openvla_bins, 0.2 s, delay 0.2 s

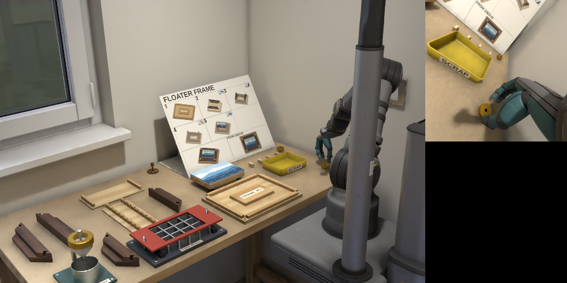R 390 55 1754, 7 96 27, -34 -23 91, 36, tips 12 15 104, 18 64 105, 4 64 105. Base. Camera 749, -4 -93 -36

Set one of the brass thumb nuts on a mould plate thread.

128 134 130 128 128 128 114 128 128 128 128 128 128 128 128 128 128 128 128
